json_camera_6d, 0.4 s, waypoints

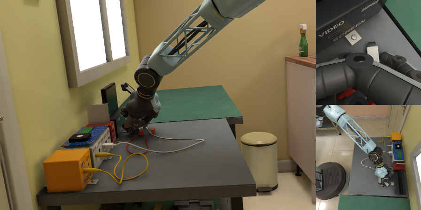R -74 80 1212, -19 65 74, 69 -44 57, 15, tips 0 -10 165, 30 -54 60, 0 29 178, -30 -55 59. Camera 1126, -10 -98 -20
{"arm": {"position": [-0.074, 0.080, 1.212], "rotation": [-0.694, -0.619, 0.368, 0.694, -0.441, 0.569], "gripper": 0.015, "thumb": [0.000, -0.010, 0.165], "index": [0.030, -0.054, 0.060], "middle": [0.000, 0.029, 0.178], "ring": [-0.030, -0.055, 0.059]}}

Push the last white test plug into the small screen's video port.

{"arm": {"position": [-0.074, 0.080, 1.212], "rotation": [-0.694, -0.619, 0.368, 0.694, -0.441, 0.569], "gripper": 0.018, "thumb": [0.000, -0.011, 0.163], "index": [0.030, -0.053, 0.060], "middle": [0.000, 0.030, 0.179], "ring": [-0.030, -0.054, 0.058]}}
